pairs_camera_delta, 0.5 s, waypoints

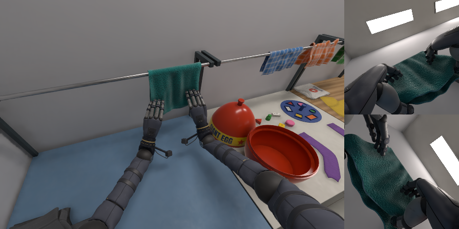R 85 -77 725, -21 -79 58, -23 -54 -81, 66, tips 15 10 125, 21 89 126, 4 91 125, -13 91 122, -27 92 108. L -59 -26 682, 9 -80 60, -26 56 79, 76, tips 15 -3 125, 21 -94 126, 4 -93 126, -13 -92 122, -27 -92 108. Base. Head 0 42. Camera 1473, 0 -74 -67

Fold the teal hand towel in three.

R: position x=+12 y=+14 z=-22 rotation rx=-5.6 ry=+0.6 rz=-1.0 grip=-49 thumb thumb_x=+1 thumb_y=+25 thumb_z=-4 index index_x=-1 index_y=-20 index_z=-2 middle middle_x=+0 middle_y=-18 middle_z=-1 ring ring_x=+0 ring_y=-15 ring_z=+0 little little_x=-1 little_y=-12 little_z=+1 | L: position x=+10 y=+14 z=-22 rotation rx=-5.5 ry=-0.4 rz=+0.3 grip=-65 thumb thumb_x=+2 thumb_y=-37 thumb_z=-6 index index_x=-1 index_y=+26 index_z=-3 middle middle_x=+1 middle_y=+20 middle_z=-2 ring ring_x=+0 ring_y=+9 ring_z=+0 little little_x=-1 little_y=+5 little_z=+1 | base forward=+0 left=+0 turn_left=+0.0
